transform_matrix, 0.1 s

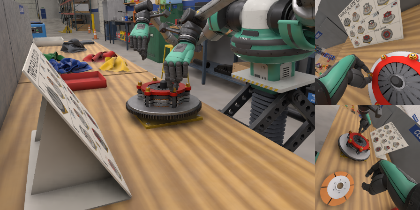R 422 -272 166, 0 0 -100, 49 87 0, 10, tips 15 29 125, 15 64 126, 6 44 75, -10 40 66, -22 39 59. L 449 80 121, 0 -2 -100, -80 -60 1, 1, tips 13 -35 124, 16 -58 126, 7 -45 62, -10 -43 56, -22 -42 51. Base. Camera 797 820 342, -35 -88 -32, -93 37 -1
right matrix: -0.869 0.494 -0.002 0.422 0.494 0.869 0.001 -0.272 0.002 0.000 -1.000 0.166; gripper: 0.010; thumb: 0.015 0.029 0.125; index: 0.015 0.064 0.126; middle: 0.006 0.044 0.075; ring: -0.010 0.040 0.066; little: -0.022 0.039 0.059
left matrix: 0.604 -0.797 -0.002 0.449 -0.797 -0.604 -0.016 0.080 0.011 0.011 -1.000 0.121; gripper: 0.001; thumb: 0.013 -0.035 0.124; index: 0.016 -0.058 0.126; middle: 0.007 -0.045 0.062; ring: -0.010 -0.043 0.056; little: -0.022 -0.042 0.051
base: 0.000 0.000 0.000

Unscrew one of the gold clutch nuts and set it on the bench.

right matrix: -0.869 0.494 -0.002 0.423 0.494 0.869 0.002 -0.272 0.003 0.001 -1.000 0.165; thumb: 0.015 0.030 0.125; middle: 0.006 0.043 0.075; ring: -0.010 0.040 0.067; little: -0.021 0.039 0.060
left matrix: 0.902 -0.432 -0.009 0.450 -0.432 -0.902 -0.006 0.080 -0.006 0.009 -1.000 0.121; gripper: 0.000; thumb: 0.018 -0.051 0.119; index: 0.018 -0.044 0.121; little: -0.021 -0.042 0.051
